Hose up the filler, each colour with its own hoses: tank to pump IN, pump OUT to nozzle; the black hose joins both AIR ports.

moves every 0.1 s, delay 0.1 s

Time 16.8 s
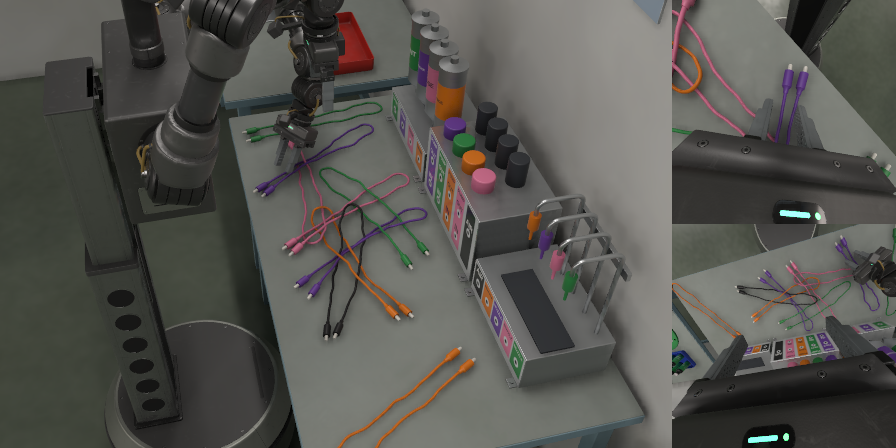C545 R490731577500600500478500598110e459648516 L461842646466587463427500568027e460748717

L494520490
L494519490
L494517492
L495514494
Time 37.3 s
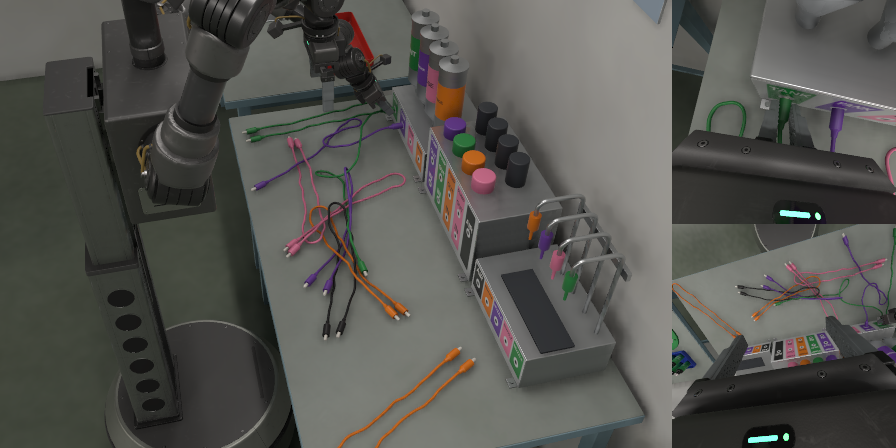C545 R490731577500600500478500598110e459648516 L536843712555582514522501403015e448754726

hold
L502500501
L505500501500501498500
L510500501501500496500
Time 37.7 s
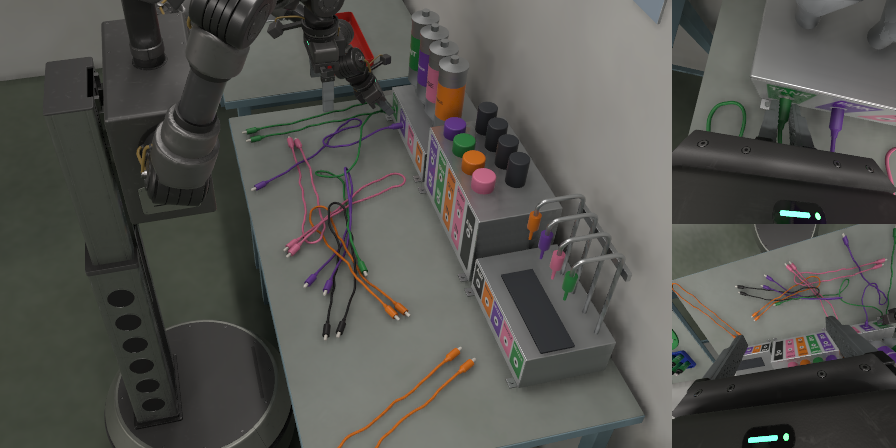C545 R490731577500600500478500598110e459648516 L536843712555582513522501402015e448754726

L514500502501500494500
L516500503501500493500
L518500503
L519499503500499497500
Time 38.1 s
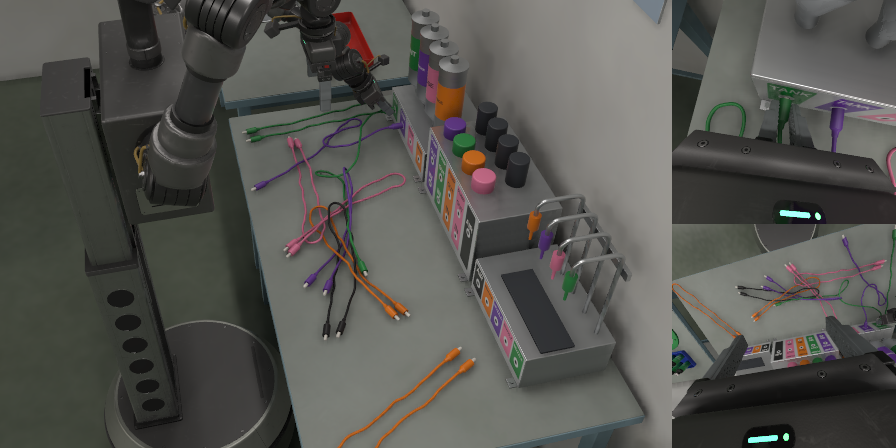C545 R489730577500600500478500597110e459648516 L536843712559580513522501402015e447756726

L519499502500499500500
R506502500 L519499502499500502500
L518498502499500502500
L517498502499500501500
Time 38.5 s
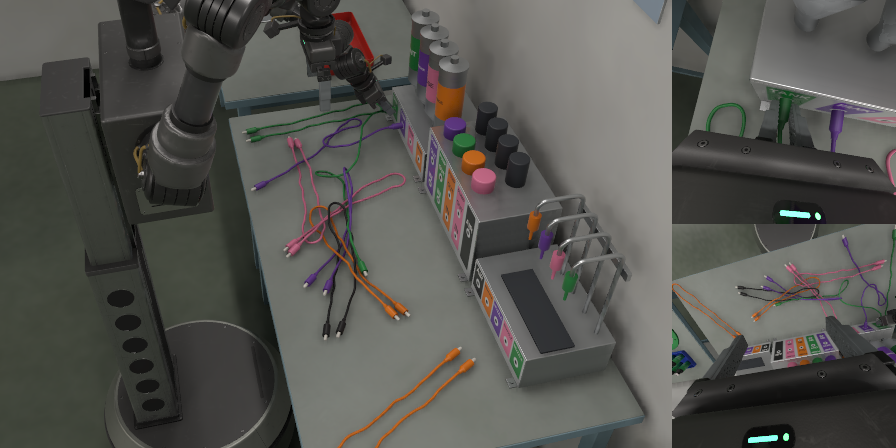C545 R489730577500600500478500597110e459648516 L537843712554583513522501402015e450755724

L513499501500500498500e506495497
R505501502 L508499501e498497502
L503499500
L499499500
